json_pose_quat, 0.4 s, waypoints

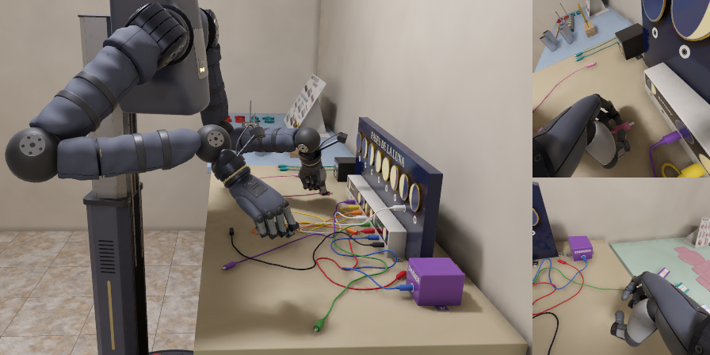R 335 -330 138, 22 26 -94, 77 -64 0, 10, tips 17 29 107, 18 65 107, 7 43 74, -10 40 66, -21 39 59. L 448 249 24, 32 -9 -94, 16 -98 15, 0, tips 18 -36 106, 19 -57 108, 7 -45 63, -10 -42 56, -22 -41 51. Base. Camera 375 -1306 558, -6 95 -30, 100 8 2
{"right": {"position": [0.335, -0.330, 0.138], "rotation": [0.073, -0.892, -0.416, -0.158], "gripper": 0.010, "thumb": [0.017, 0.029, 0.107], "index": [0.018, 0.065, 0.107], "middle": [0.007, 0.043, 0.074], "ring": [-0.010, 0.040, 0.066], "little": [-0.021, 0.039, 0.059]}, "left": {"position": [0.448, 0.249, 0.024], "rotation": [0.061, 0.981, 0.094, 0.159], "gripper": 0.000, "thumb": [0.018, -0.036, 0.106], "index": [0.019, -0.057, 0.108], "middle": [0.007, -0.045, 0.063], "ring": [-0.010, -0.042, 0.056], "little": [-0.022, -0.041, 0.051]}, "base": [0.000, 0.000, 0.000]}

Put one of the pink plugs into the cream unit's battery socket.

{"right": {"position": [0.335, -0.329, 0.138], "middle": [0.007, 0.043, 0.073], "little": [-0.021, 0.039, 0.058]}, "left": {"position": [0.455, 0.248, 0.020], "rotation": [0.065, 0.981, 0.094, 0.159], "thumb": [0.021, -0.059, 0.090], "index": [0.024, -0.034, 0.089], "ring": [-0.011, -0.043, 0.055]}}
